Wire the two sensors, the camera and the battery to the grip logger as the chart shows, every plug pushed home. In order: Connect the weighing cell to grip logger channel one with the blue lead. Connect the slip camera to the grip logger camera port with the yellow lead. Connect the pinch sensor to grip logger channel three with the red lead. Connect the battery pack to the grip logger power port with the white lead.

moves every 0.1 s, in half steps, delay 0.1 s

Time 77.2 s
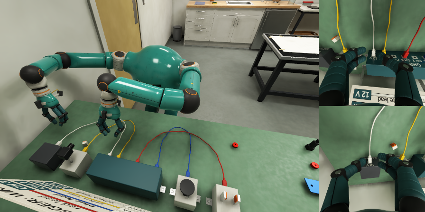C543 R375628367502597475598493479027t500477645i512521646m488521647e354590453 L443628349485595472595506470027t500522645i512479647m488479646e522589351

R517476561486508513500 L514476562473492499500e485434524
R512486545491506509500 L512484545480494499500e488442523
R507494524 L507494522e492468514
L502498505
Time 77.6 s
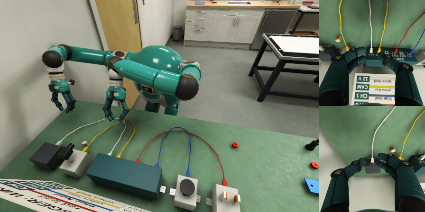C543 R378623379491594466597500475027t500478645i512521646m488521647e353587465 L446623361488588454597501475027t500522645i512479647m488479646e520577355

hold
L500500500500500500500
hold
hold
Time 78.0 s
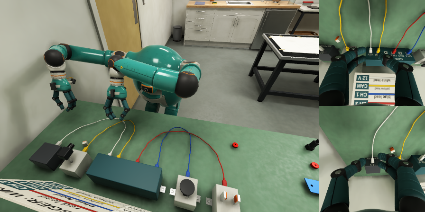C543 R378623379492594467597500475027t500478645i512521646m488521647e353587465 L446623361488588455597501475027t500522645i512479647m488479646e520577355

hold
hold
hold
hold
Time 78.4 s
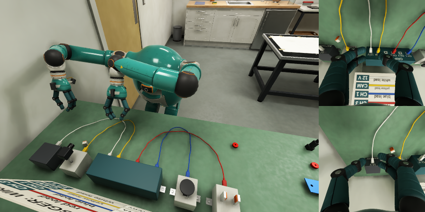C543 R378623379492594467597499475027t500478645i512521646m488521647e353587465 L446623361488588455597500475027t500522645i512479647m488479646e520577355

hold
hold
hold
hold
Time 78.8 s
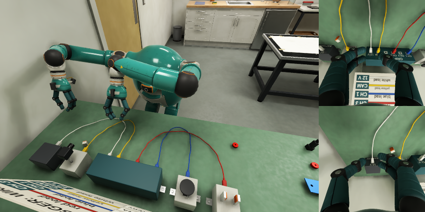C543 R378623379492594467597499475027t500478645i512521646m488521647e353587465 L446623361488588455597500475027t500522645i512479647m488479646e520577355

done
